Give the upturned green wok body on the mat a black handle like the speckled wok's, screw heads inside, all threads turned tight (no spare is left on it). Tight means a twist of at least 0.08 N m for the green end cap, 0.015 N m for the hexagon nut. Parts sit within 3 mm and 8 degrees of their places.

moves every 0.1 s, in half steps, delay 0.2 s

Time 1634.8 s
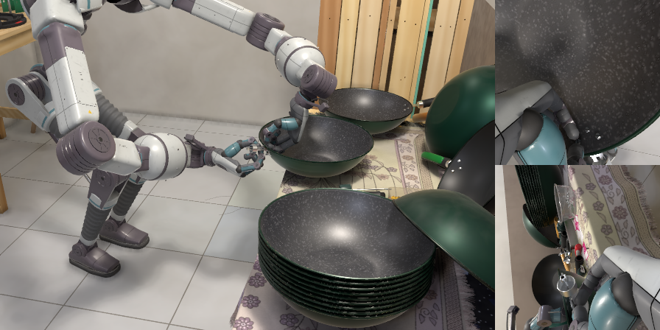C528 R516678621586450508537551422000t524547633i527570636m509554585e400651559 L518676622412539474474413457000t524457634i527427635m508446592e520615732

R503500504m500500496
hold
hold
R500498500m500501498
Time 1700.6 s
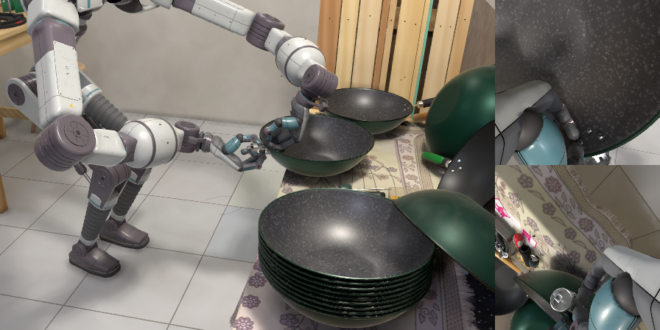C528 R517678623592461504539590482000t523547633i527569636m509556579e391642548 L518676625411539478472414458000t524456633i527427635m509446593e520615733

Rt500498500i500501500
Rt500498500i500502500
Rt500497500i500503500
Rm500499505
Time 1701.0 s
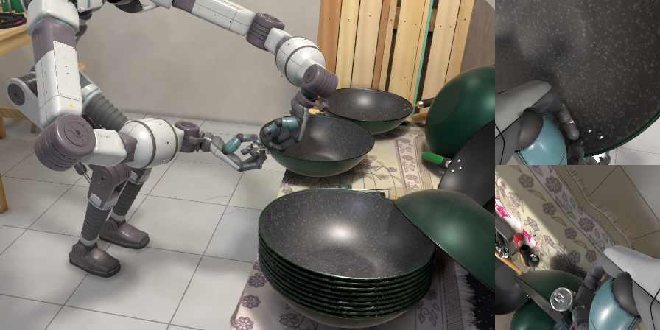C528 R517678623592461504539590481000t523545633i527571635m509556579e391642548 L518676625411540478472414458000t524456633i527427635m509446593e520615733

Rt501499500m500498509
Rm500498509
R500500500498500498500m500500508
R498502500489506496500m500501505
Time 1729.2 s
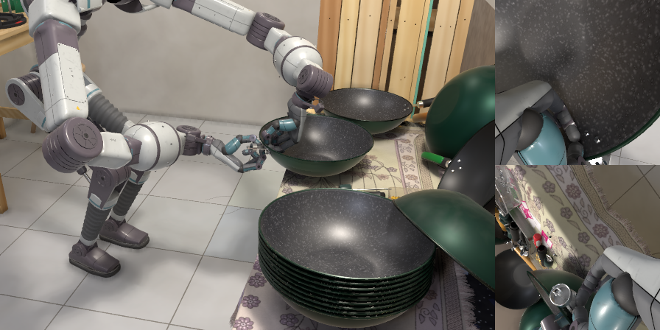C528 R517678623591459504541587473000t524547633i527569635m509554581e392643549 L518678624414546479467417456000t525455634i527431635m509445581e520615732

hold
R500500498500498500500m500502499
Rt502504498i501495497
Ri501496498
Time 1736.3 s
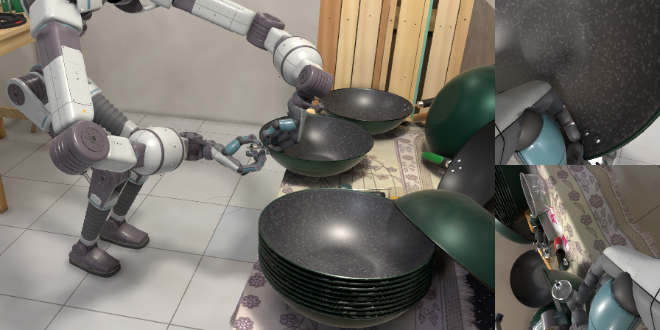C528 R516678623588452506539564434000t524543633i527573636m508554593e398650557 L518678623414546479466417456000t524454633i527431635m509445581e520615732

R502500500476514493500
R502500500485508495500
hold
hold
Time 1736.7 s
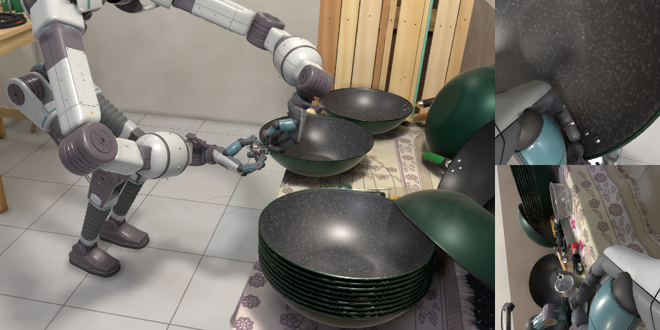C528 R517678622586450507536552422000t524543633i527573636m508554593e401652561 L518678623414546479466417456000t524454633i527431635m509445581e520615732

R500498502t501502500i500498500
Rt500505500i500495500
Ri500495500
Rt500504500i501495500
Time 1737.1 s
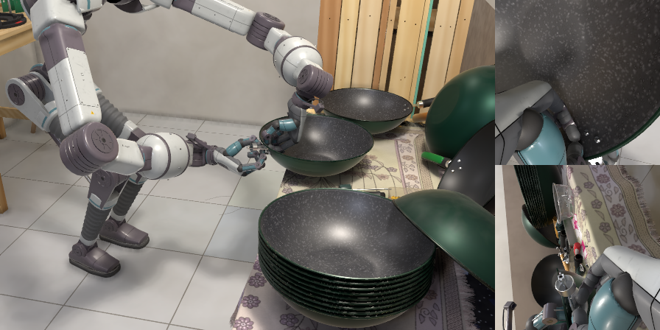C528 R517678623586450507536552422000t524545633i527572636m508554593e401652561 L518678623414546479467417456000t524454633i527431635m509445581e520615732

Rt500499500i500499499
R500500500502500500500t501502498i501496497m500500499
R500498500513494504500t501505497i501494496m500500496
R498498502526486507500t501506497i501493496
R498498502535484509500t501505497i501494497m501500496
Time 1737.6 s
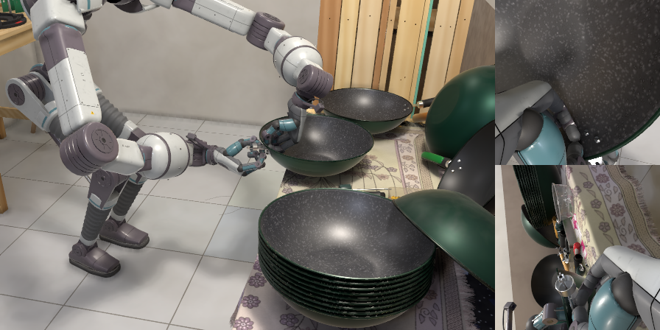C528 R517678623586450507537555425000t524546633i527570636m508554592e400652561 L518678624414546479467417456000t524454633i527431635m509445581e520615732

R498498500535484509500m501500496e486478470
R498498502535482509500t502506497m500500496
R500498500533482510500m500500496
R500498500533484510500m500500496
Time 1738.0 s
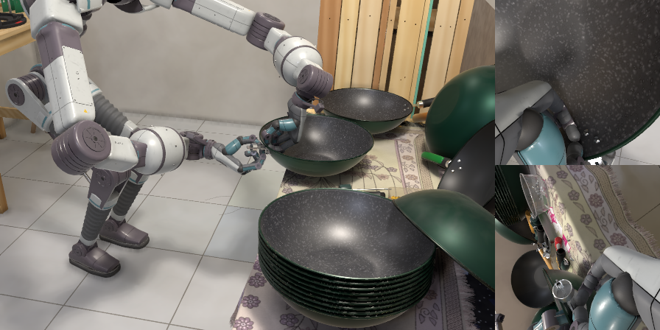C528 R517678623589455505541576450000t524547633i527570636m509554586e397648555 L518678624414546479467417456000t523454633i527431635m509445581e520615732

R500498500535484509500i501493496m500500496
R500498500535482509500t502507497i501492496m500500496
R500498498530484508500m500500497
R500498498518490507500m500501497
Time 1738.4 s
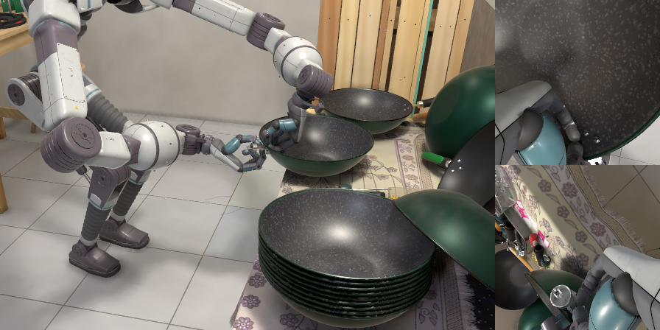C528 R517678623591459505541587473000t524547633i527569636m509554581e392643549 L518678624414546479467417456000t523454633i527431635m509445581e520615732

hold
R500500498500498500500
Rt502504498i501495497
Rt502503499i501496498
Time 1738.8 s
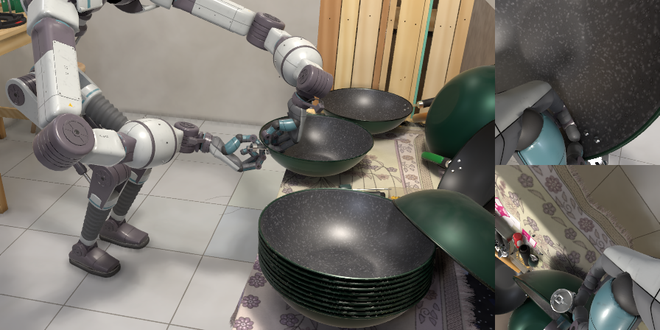C528 R517678623592461505540590482000t523547633i527569636m509555579e390641547 L518678623414546479467417456000t524454633i527431635m509445581e520615732

Ri501497498m500500501
Rt500501500i500499500m500500501
Rt499500500i499500500m500500499
Rt500499500i500501500m500500499
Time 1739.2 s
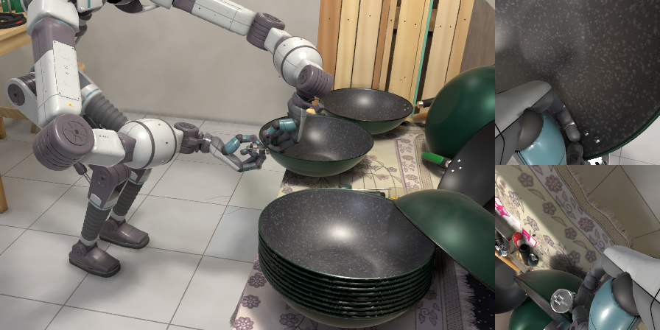C528 R517678623592460506540590482000t523547633i527569636m509555579e390641547 L518678623414546479467417456000t524454633i527431635m509445581e520615732

Rt500498500
Ri500502500
Rt500496500i499503500
Rt500498500i499503500m500499506
Rt501499500m500499507
Ri500501499m500500507
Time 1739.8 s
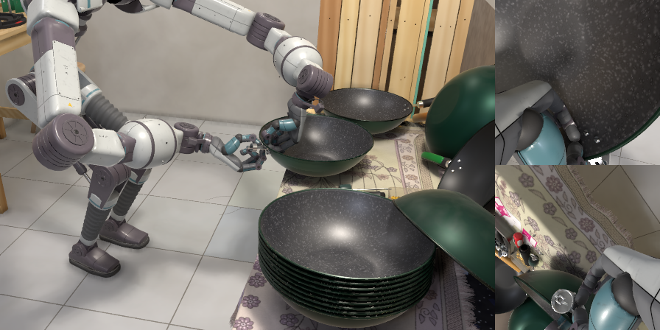C528 R517678623592460506540590482000t523543633i527573636m509555581e390641547 L518678623414546479467417456000t523454633i527431635m509445581e520615732

R500500500498502500500t501500500m500500508
R500500500489506496500m500500507 Lt501495497
R498502500478510494500m500500506e518512517
R498504500472514493500
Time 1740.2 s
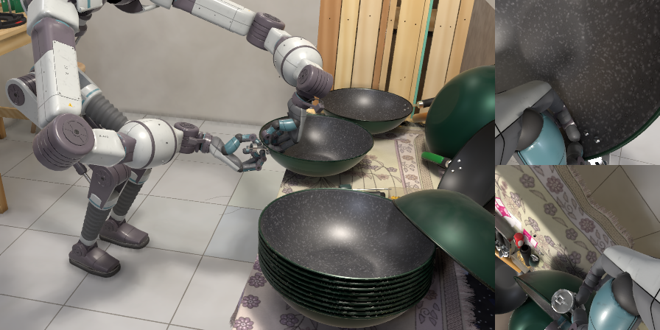C528 R517678623591460505540589478000t524544633i527573635m509554590e391642548 L518678623414546479466417456000t524454633i527431635m509445581e520615732

R500500500472514491500
R500502502472514491500
R502502500472514491500
R502502500472514491500
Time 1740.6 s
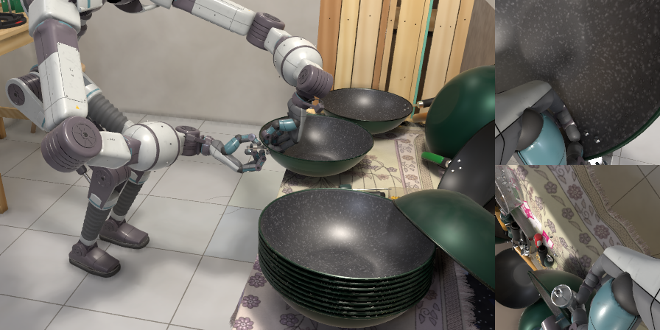C528 R516678623590456505542580456000t524543633i527573635m509554592e394646552 L518678623414546479466417456000t524454633i527431635m509445581e520615732

R502500500472514491500
R500500500472514493500
R502500502474514493500
R502500500474516491500e523514524
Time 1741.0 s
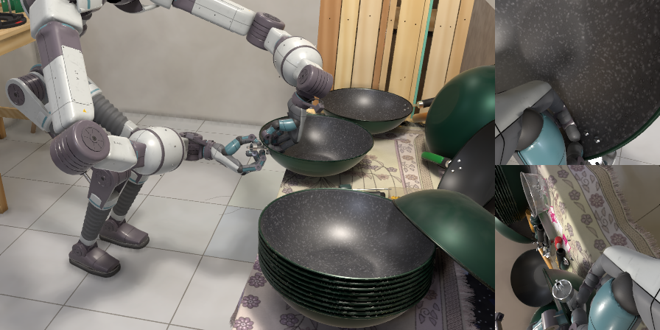C528 R516678623588453507539564434000t524543633i527573635m509554592e398650557 L518678623414546479466417456000t524454633i527431635m509445581e520615732

R502500500474514491500
R502500502485508495500
hold
R500500500
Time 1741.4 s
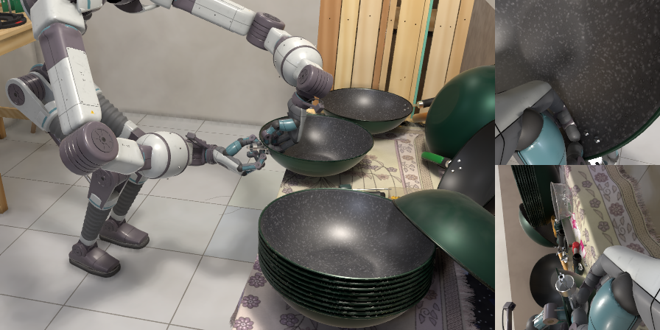C528 R517678623586450507536551422000t524543633i527573635m509554592e401652561 L518678623414546479466417456000t524454633i527431635m509445581e520615732

R500500500500500500500
Rt500502500i500499500
R500500500t500505500i500495500
hold
Rt500504500i501495500
Rt500499500i500499500
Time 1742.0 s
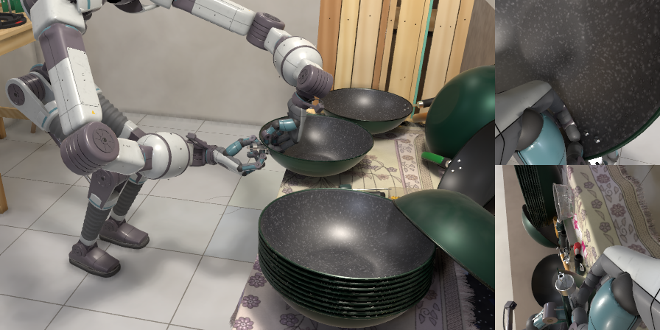C528 R517678623586450507536551422000t524547633i527570636m509554592e401652561 L518678623414546479467417456000t524454633i527431635m509445581e520615732

R502500500t501502498i501497498m500500499
R502500500t501505497i501494497m500500496
Rt501507496i501493496
Rm500500496
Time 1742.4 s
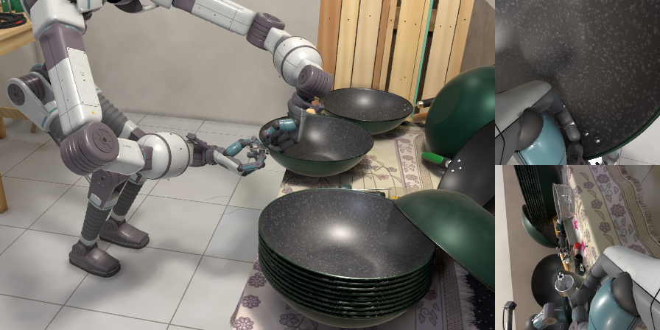C528 R517678623586450507536551422000t524547633i527570636m509555591e401652561 L518678623414546479467417456000t524454633i527431635m509445581e520615732

Rt501508496m500500496
Rm500500496
Rm500500496
Rm500500496
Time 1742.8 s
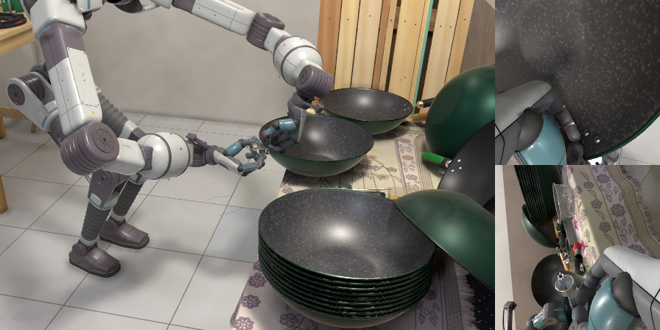C528 R517678623586450507536551422000t524547633i527570636m509555585e401652561 L518678623414546479467417456000t524454633i527431635m509445581e520615732

R500500500502500500500
R500500500513494504500m500500496
R498500500526486509500
R498498500535484509500
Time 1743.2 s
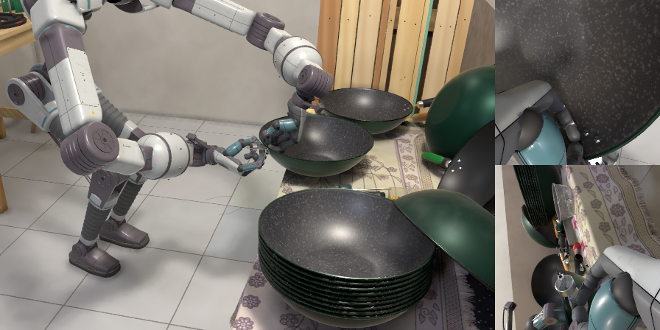C528 R517678623586450506537555425000t524547633i527570636m509555582e401652560 L518678623414546479467417456000t524454633i527431635m509445581e520615732

R498500502535484509500m500501498
R500500502535484509500
R500498500535482509500
R498498500533482510500e483470467
